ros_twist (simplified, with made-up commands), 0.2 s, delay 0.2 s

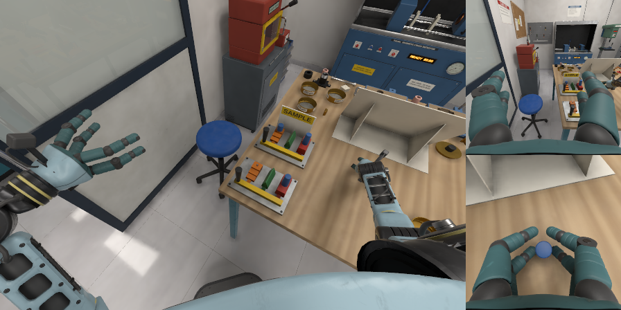R 414 -681 37, 36 -62 -70, -87 -50 0, 11, tips 19 -15 129, 19 12 129, -19 20 131, -19 -20 131. L 448 157 450, 73 -68 -7, -68 -73 -2, 112, tips 19 66 131, 19 -66 131, -19 -66 131, -19 66 131. Base. Camera 123 -20 749, 57 -14 -81, -24 -97 0

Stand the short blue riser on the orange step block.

right_twist: {linear: {x: -0.002, y: 0.000, z: 0.007}, angular: {x: 0.00, y: 0.00, z: 0.00}}
right_gripper: {position: 0.022}
right_thumb: {thumb_x: 0.000, thumb_y: 0.000, thumb_z: 0.000}
right_index: {index_x: 0.000, index_y: 0.000, index_z: 0.000}
right_middle: {middle_x: 0.000, middle_y: 0.000, middle_z: 0.000}
right_ring: {ring_x: 0.000, ring_y: 0.000, ring_z: 0.000}
left_twist: {linear: {x: 0.000, y: 0.000, z: 0.000}, angular: {x: 0.00, y: 0.00, z: 0.00}}
left_gripper: {position: 0.112}
left_thumb: {thumb_x: 0.000, thumb_y: 0.000, thumb_z: 0.000}
left_index: {index_x: 0.000, index_y: 0.000, index_z: 0.000}
left_middle: {middle_x: 0.000, middle_y: 0.000, middle_z: 0.000}
left_ring: {ring_x: 0.000, ring_y: 0.000, ring_z: 0.000}
cmd_vel: {linear: {x: 0.000, y: 0.000}, angular: {z: 0.00}}
